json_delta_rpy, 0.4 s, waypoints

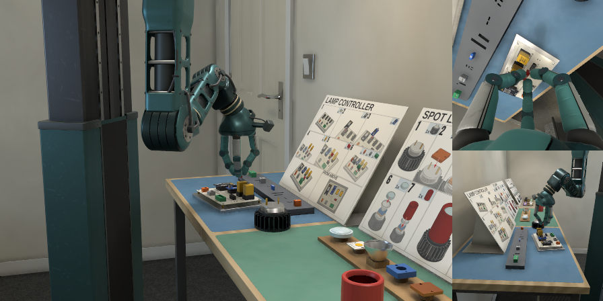R 140 257 95, 2 3 -100, -75 -66 -3, 9, tips 0 -12 152, 12 7 152, -11 6 153. Base. Camera 508 -1041 378, -29 94 -17, 96 29 -1

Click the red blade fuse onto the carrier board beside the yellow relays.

{"arm": {"position": {"x": -17.3, "y": -9.2, "z": -9.0}, "rotation": {"roll": -1.8, "pitch": 1.1, "yaw": 1.9}, "grip": 0.00, "thumb": {"thumb_x": 0.0, "thumb_y": 3.0, "thumb_z": -1.3}, "index": {"index_x": -1.2, "index_y": -2.1, "index_z": -0.6}, "middle": {"middle_x": 1.6, "middle_y": -1.3, "middle_z": -0.7}}, "base": {"forward": -0.1, "left": 0.0, "turn_left": 0.0}}
